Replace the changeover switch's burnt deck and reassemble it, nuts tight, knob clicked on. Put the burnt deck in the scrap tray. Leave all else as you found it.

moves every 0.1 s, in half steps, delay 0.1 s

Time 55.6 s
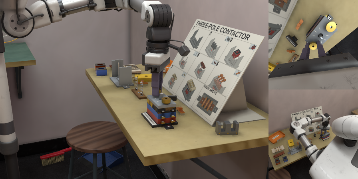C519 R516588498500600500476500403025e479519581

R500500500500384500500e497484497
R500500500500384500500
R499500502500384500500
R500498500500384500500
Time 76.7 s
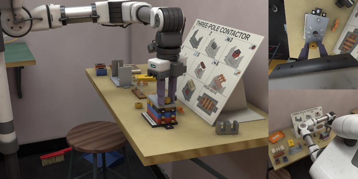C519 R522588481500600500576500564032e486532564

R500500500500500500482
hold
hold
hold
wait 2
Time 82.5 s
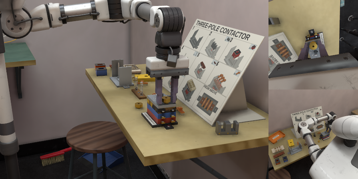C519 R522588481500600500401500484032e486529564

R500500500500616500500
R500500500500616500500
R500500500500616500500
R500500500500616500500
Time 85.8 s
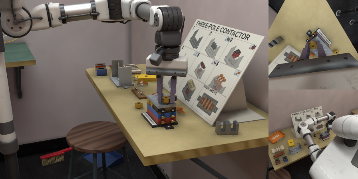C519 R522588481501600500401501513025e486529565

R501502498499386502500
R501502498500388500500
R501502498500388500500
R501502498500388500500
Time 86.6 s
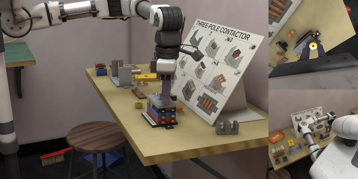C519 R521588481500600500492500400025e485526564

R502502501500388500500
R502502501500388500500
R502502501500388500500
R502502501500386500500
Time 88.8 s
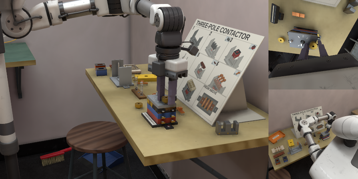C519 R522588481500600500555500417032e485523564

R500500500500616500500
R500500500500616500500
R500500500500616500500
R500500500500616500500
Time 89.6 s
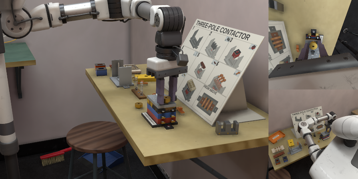C519 R522588481500600500412500453032e486528564

R500500500500616500500
R500500500500616500500
R500500500500616500500
R500500500500616500500
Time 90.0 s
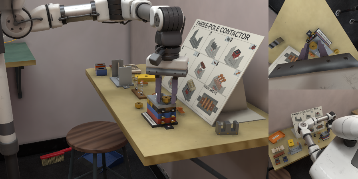C519 R522588481500600500406500535032e486529564

R500498500500616500500
R500498500500616500500
R500500500500616500500
R500500500500616500500
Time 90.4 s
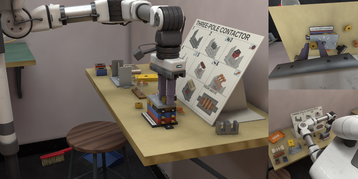C519 R521587481500600500463500593032e486531565

R500500500500616500500
R500500500500616500500
R500500500500610500500
R500500500500570500500
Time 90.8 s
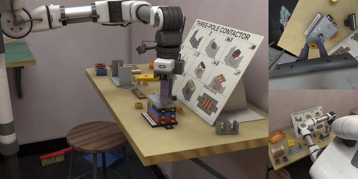C519 R522588481500600500543500590032e486532564

R500500500500528500500
hold
R500500500500500500483
hold
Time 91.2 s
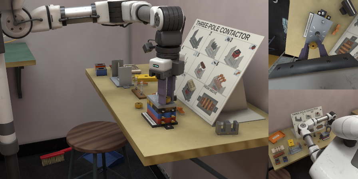C519 R522588481500600500562500579032e486532564

hold
hold
hold
hold
R500500500500452500500
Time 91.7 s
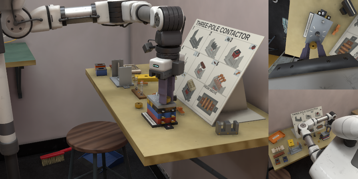C519 R522588481500600500562500579025e486532564

R500500500500406500500e499500502
R500500500500386500500
R500500500500384500500
R500500500500384500500
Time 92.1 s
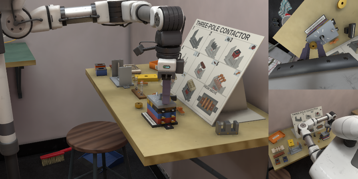C519 R522588481500600500503500600025e486532564

R500500500500384500500
R500500500500384500500e500498500
R500500500500384500500
R500500500500384500500
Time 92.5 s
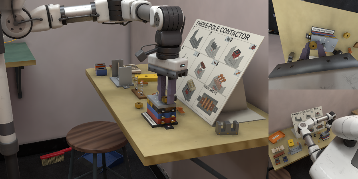C519 R522587481500600500428500569025e486530565

R500500500500384500500
R500500500500384500500
R500500500500382500500
R500502500500382500500e501498498
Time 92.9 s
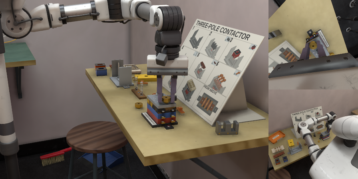C519 R522587481500600500400500493025e486529565

R500502500500384500500
R500502500499384502500
R500502500499384502500
R500502500500384500500
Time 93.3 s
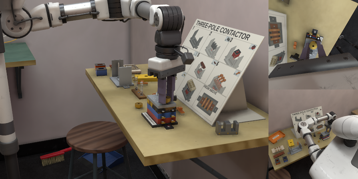C519 R521587481500600500439500421025e486527565

R500502500500384500500
R500502500499384502500
R500502500499384502500
R500502500500384500500
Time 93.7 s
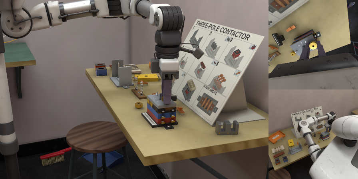C519 R521587481500600500517500401025e485525564

R500502500500382500500
R500502500500382500500e500496500
R500502500500384500500
R500502500500384500500
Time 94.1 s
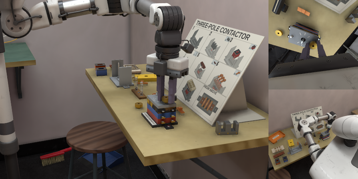C519 R521587481500600500585500447025e485522564

R500502500500392500510
R500502500500430500507
R500502500500472500500
hold
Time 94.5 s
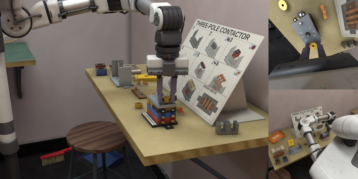C519 R522587481500600500600500507026e485520564

hold
hold
hold
hold
R500500500500546500500
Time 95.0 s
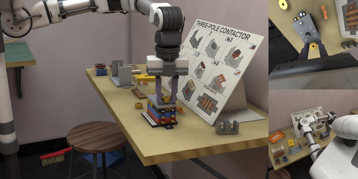C519 R522588481500600500600500507032e485520564

R500500500500594500500
R500500500500616500500
R502500501500616500500
R502500501500616500500
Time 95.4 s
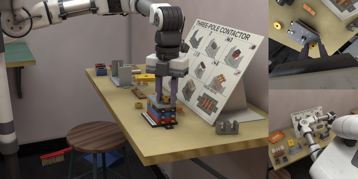C519 R521588481500600500584500446032e485522564

R500500500500616500500
R498500499500616500500
R500500500500616500500
R500500500500616500500
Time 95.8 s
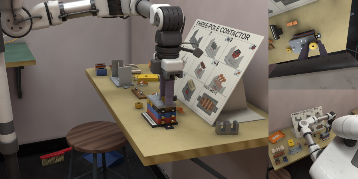C519 R521588481500600500517500401032e485524564

R500500500500616500500
R500500500500616500500
R500500500500616500500
R500500500500616500500
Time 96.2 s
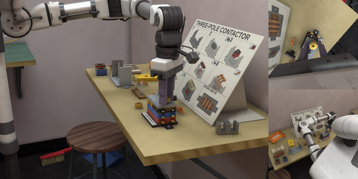C519 R522587481500600500438500421032e486526564

R500500500498618499500
R500500500498618499500
R500500500500616500500
R500500500500616500500
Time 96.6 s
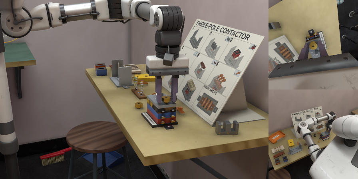C519 R522587481500600499400500494032e486528565

R500500500500616500500e500512500
R500500500500616500500
R500498500500616500500
R500498500500616500500
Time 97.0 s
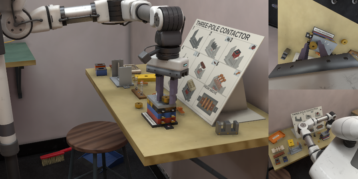C519 R522587481500600499428500570032e486531565

R500500500500616500500
R500500500500616500500
R500500500501616498500
R500500500501616498500
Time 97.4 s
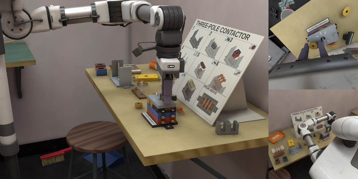C519 R522587481500600499503501600032e486532565

R500500500500608500500
R500500500500570500500
R500500500500528500500
hold
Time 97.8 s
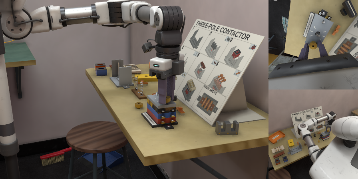C519 R522587481500600500561500579032e486532565

R500500500500500500482
R500500500
hold
hold
hold
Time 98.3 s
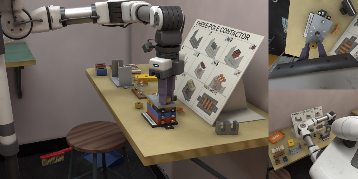C519 R522587481500600500562500579026e486532565

hold
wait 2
R500500500500454500500
R500500500500406500500
R500500500500384500500
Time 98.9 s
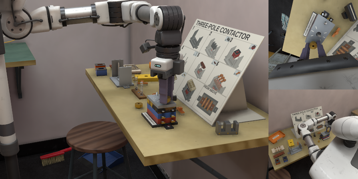C519 R522587481500600500543500590025e486532565

R500500500500384500500
R500500500500384500500
R500500500500384500500
R500500500499384502500
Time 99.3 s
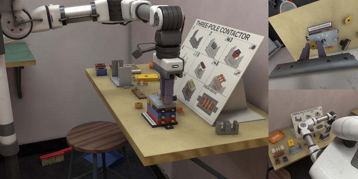C519 R522587481501600500462500593025e486530564

R500500500499384502500
R500500500500384500500
R500500500500384500500e500498500
R500500500500384500500
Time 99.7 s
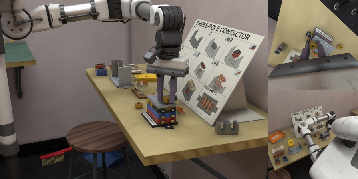C519 R522587481500600500406500534025e486528564

R500500500500384500500
R500500500500384500500
R500500500500384500500
R500500500500384500500
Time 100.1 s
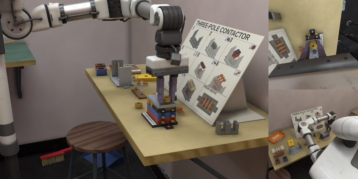C519 R522587481500600500412500453025e485527564

R500500500500384500500
R500500500500384500500
R500500500500384500500
R500500500500384500500
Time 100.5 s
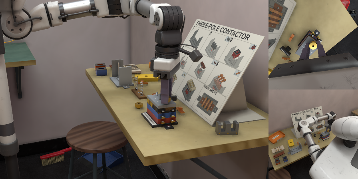C519 R522587481500600499476500403025e485524564

R500500500500382500500
R500500500500382500500
R500500500500384500500e499490497
R500498500500384500500
